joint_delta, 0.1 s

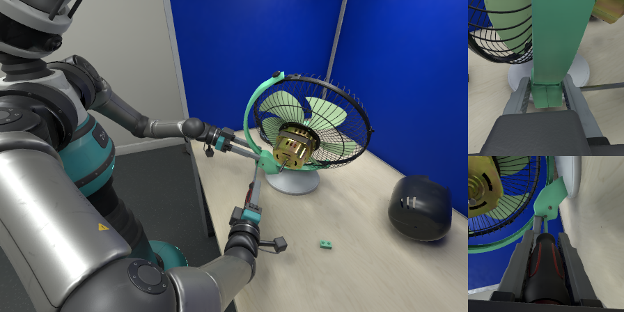R joints 76 59 -128 97 -125 -45 119, 430 -109 75, 50 86 -5, -29 11 -95, 30. L joints 18 33 -40 117 7 -43 32, 496 38 90, 83 -43 -35, -46 -89 0, 38. Torso joints 157. Camera 256 -515 507, 22 78 -58, 95 -30 -3

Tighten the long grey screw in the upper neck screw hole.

R498499505505510503499470 L498497498503498500501488
